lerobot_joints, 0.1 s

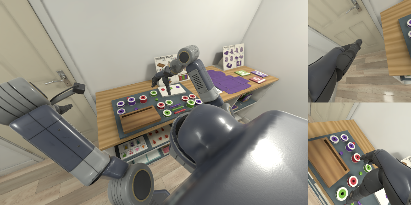R joints 92 71 -46 104 78 -99 -1, 376 -462 286, 0 0 -100, 100 0 0, 96, tips 15 -12 123, 21 106 124, 4 106 125, -13 107 122, -28 104 102. L joints -70 75 45 95 -67 -98 -8, 479 -23 300, 0 0 -100, -100 0 0, 27, tips 60 -101 77, 25 -137 104, 4 -149 107, -17 -143 100, -38 -118 92. Torso joints 585. Base. Head -49 43. Camera 87 -66 632, 48 -56 -68, -76 -65 0
{"right_j1.pos": 92.4, "right_j2.pos": 71.4, "right_j3.pos": -45.8, "right_j4.pos": 103.9, "right_j5.pos": 78.4, "right_j6.pos": -98.9, "right_j7.pos": -0.9, "right_grip.pos": 100, "right_thumb_x.pos": 14.9, "right_thumb_y.pos": -12.0, "right_thumb_z.pos": 123.1, "right_index_x.pos": 21.1, "right_index_y.pos": 105.6, "right_index_z.pos": 124.2, "right_middle_x.pos": 3.9, "right_middle_y.pos": 106.3, "right_middle_z.pos": 125.3, "right_ring_x.pos": -12.6, "right_ring_y.pos": 106.7, "right_ring_z.pos": 121.6, "right_little_x.pos": -28.2, "right_little_y.pos": 104.3, "right_little_z.pos": 102.2, "left_j1.pos": -70.3, "left_j2.pos": 74.8, "left_j3.pos": 44.7, "left_j4.pos": 94.7, "left_j5.pos": -66.5, "left_j6.pos": -98.3, "left_j7.pos": -7.8, "left_grip.pos": 29, "left_thumb_x.pos": 59.6, "left_thumb_y.pos": -100.8, "left_thumb_z.pos": 76.8, "left_index_x.pos": 25.1, "left_index_y.pos": -137.2, "left_index_z.pos": 104.3, "left_middle_x.pos": 3.8, "left_middle_y.pos": -149.2, "left_middle_z.pos": 107.3, "left_ring_x.pos": -17.0, "left_ring_y.pos": -142.8, "left_ring_z.pos": 100.1, "left_little_x.pos": -38.3, "left_little_y.pos": -117.6, "left_little_z.pos": 91.5, "t1.pos": 584.8, "forward.pos": 0.0, "left.pos": 0.0, "turn_left.pos": 0.0, "pan.pos": -49.3, "tilt.pos": 42.7}

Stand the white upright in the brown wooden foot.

{"right_j1.pos": 92.4, "right_j2.pos": 71.4, "right_j3.pos": -45.8, "right_j4.pos": 103.9, "right_j5.pos": 78.4, "right_j6.pos": -98.9, "right_j7.pos": -0.9, "right_grip.pos": 100, "right_thumb_x.pos": 14.9, "right_thumb_y.pos": -12.0, "right_thumb_z.pos": 123.1, "right_index_x.pos": 21.1, "right_index_y.pos": 105.6, "right_index_z.pos": 124.3, "right_middle_x.pos": 3.9, "right_middle_y.pos": 106.3, "right_middle_z.pos": 125.3, "right_ring_x.pos": -12.6, "right_ring_y.pos": 106.7, "right_ring_z.pos": 121.6, "right_little_x.pos": -28.2, "right_little_y.pos": 104.3, "right_little_z.pos": 102.2, "left_j1.pos": -70.3, "left_j2.pos": 74.8, "left_j3.pos": 44.7, "left_j4.pos": 94.7, "left_j5.pos": -66.5, "left_j6.pos": -98.3, "left_j7.pos": -7.8, "left_grip.pos": 0, "left_thumb_x.pos": 47.0, "left_thumb_y.pos": -72.2, "left_thumb_z.pos": 88.4, "left_index_x.pos": 16.6, "left_index_y.pos": -68.0, "left_index_z.pos": 127.8, "left_middle_x.pos": 4.8, "left_middle_y.pos": -60.6, "left_middle_z.pos": 105.8, "left_ring_x.pos": -13.5, "left_ring_y.pos": -70.3, "left_ring_z.pos": 110.6, "left_little_x.pos": -32.3, "left_little_y.pos": -75.0, "left_little_z.pos": 100.6, "t1.pos": 584.8, "forward.pos": 0.0, "left.pos": 0.0, "turn_left.pos": 0.0, "pan.pos": -49.3, "tilt.pos": 42.7}
